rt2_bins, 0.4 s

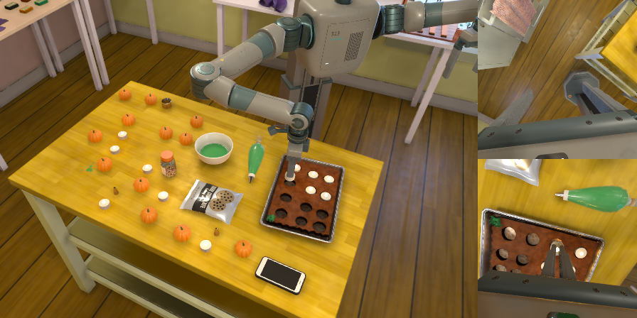R 505 -374 74, -1 0 -100, -87 50 1, 8. L 430 325 323, 0 0 -100, 0 -100 0, 128. Base. Camera 1334 -868 1075, -67 24 -71, 32 95 2

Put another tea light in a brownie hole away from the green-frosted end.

0 129 129 126 128 128 128 240 128 128 128 128 128 128 0 128 128 128
